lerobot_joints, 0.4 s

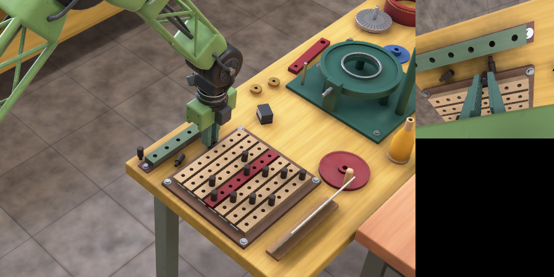R joints 4 46 98 0 35 -94, 897 -56 19, 0 0 -100, 100 0 0, 13. Torso joints 544. Camera 75 -783 1134, 53 47 -71, 69 -72 4
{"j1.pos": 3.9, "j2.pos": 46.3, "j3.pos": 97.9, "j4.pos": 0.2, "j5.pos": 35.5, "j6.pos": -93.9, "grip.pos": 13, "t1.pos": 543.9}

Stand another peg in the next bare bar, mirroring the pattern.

{"j1.pos": 3.9, "j2.pos": 46.1, "j3.pos": 97.9, "j4.pos": 0.2, "j5.pos": 35.7, "j6.pos": -93.9, "grip.pos": 0, "t1.pos": 544.1}
